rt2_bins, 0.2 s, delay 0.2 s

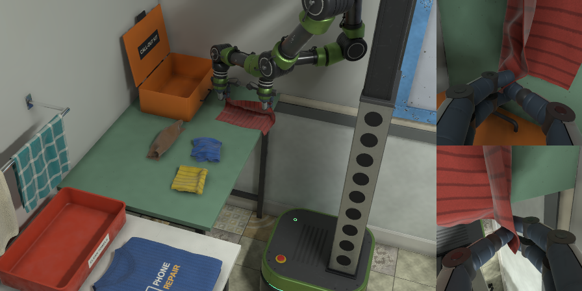R 329 -126 91, 0 -49 -87, 0 -87 49, 0, tips 0 -3 145, 12 5 147, -12 3 148. L 525 -125 94, 0 -48 -88, 0 88 -48, 0, tips 0 2 144, 12 -3 147, -12 -2 146. Base. Camera -161 1843 1401, 27 -75 -60, -94 -35 1

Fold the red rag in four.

0 129 135 122 126 130 128 255 128 128 128 128 128 128 128 128 128 129 135 122 126 129 128 255 128 128 128 128 128 128 128 128 128 128 128 128
